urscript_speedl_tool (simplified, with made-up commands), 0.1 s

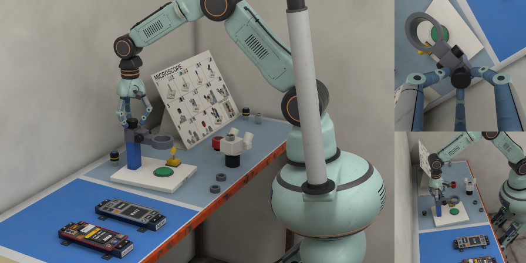R -221 736 1968, 0 100 0, -99 0 14, 46, tips 0 -31 146, 27 15 147, -27 16 146. Base. Camera 1683, 0 37 93, 100 1 0

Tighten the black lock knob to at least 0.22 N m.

speedl(in_tool([0.000, 0.000, 0.000, 0.00, 0.01, -2.10]), a=5)
rq_move(172)
set_thumb([0.000, 0.000, 0.000])
set_index([0.000, 0.000, 0.000])
set_middle([0.000, 0.000, 0.000])
set_base([0.000, 0.000, 0.00])
